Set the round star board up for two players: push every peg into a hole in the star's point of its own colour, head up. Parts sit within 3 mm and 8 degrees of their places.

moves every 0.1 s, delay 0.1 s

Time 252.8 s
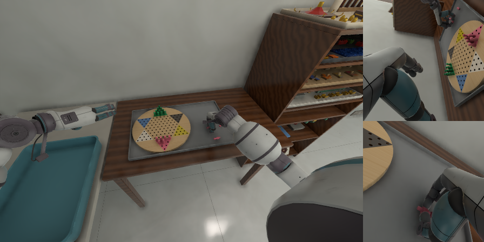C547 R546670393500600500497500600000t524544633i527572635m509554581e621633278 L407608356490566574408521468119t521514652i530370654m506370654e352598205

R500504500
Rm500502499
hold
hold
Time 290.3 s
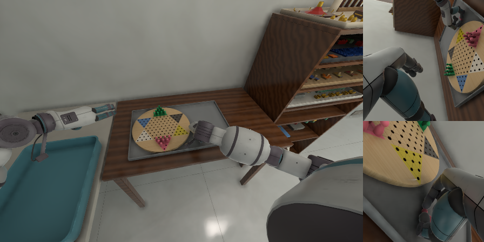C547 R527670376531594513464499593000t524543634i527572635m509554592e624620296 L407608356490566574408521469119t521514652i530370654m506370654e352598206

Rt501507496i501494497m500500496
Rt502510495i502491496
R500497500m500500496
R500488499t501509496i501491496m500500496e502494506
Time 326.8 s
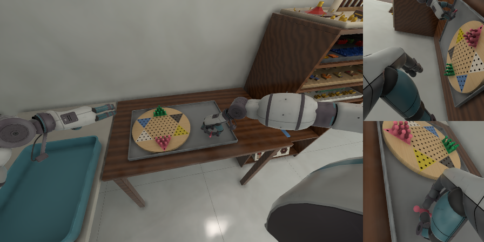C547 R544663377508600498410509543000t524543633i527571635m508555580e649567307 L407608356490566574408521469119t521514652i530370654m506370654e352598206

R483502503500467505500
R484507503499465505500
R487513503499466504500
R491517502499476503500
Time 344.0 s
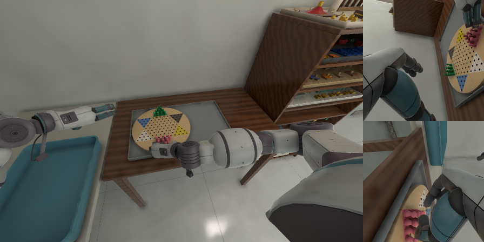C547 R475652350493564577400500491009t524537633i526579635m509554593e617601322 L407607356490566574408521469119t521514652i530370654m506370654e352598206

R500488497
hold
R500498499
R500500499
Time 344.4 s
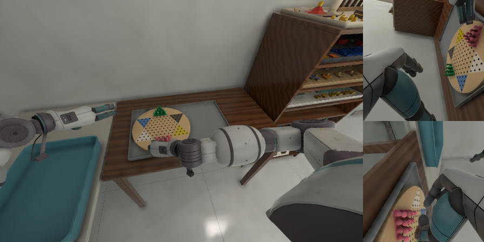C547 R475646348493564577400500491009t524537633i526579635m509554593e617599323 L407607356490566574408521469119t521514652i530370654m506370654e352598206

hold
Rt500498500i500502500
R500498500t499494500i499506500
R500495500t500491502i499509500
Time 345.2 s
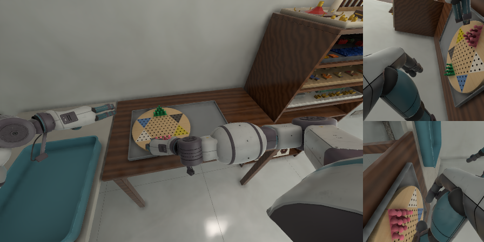C547 R476641348493564577400500491030t524523636i524593638m509554593e617597325 L407607356490566574408521469119t521514652i530370654m506370654e352598206

R501485500i498504507
R500486500t499499502
R500488500t500499501i500501501
R500492500
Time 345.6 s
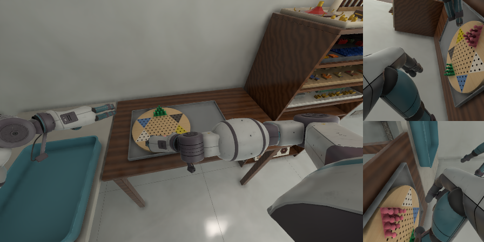C547 R476636348493564577400500491038t521518644i522599647m509554593e617595326 L407607356490566574408521469119t521514652i530370654m506370654e352598206

Rt501499501
R500499500
hold
hold
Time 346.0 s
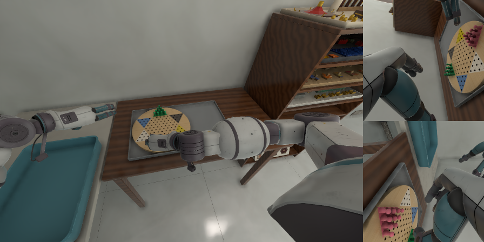C547 R476633348493564577400500491039t522517645i522599646m509554593e617594327 L407607356490566574408521469119t521514652i530370654m506370654e352598206

hold
hold
hold
hold
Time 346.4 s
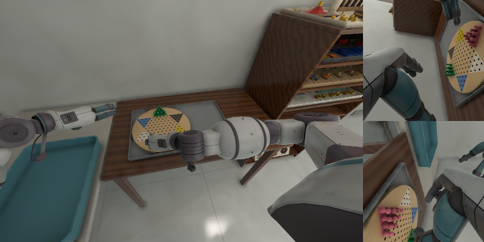C547 R476633348493564577400500491039t522517645i522599646m509554593e617594327 L407607356490566574408521469119t521514652i530370654m506370654e352598206

hold
hold
hold
hold
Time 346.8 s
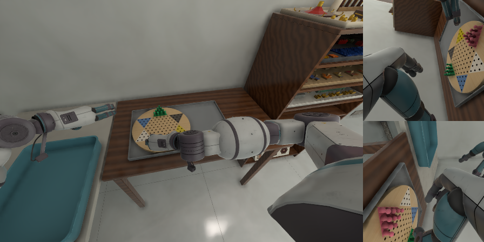C547 R476633348494564577400500491039t522517645i522599646m509554593e617594327 L407607356490566574408521469119t521514652i530370654m506370654e352598206

done
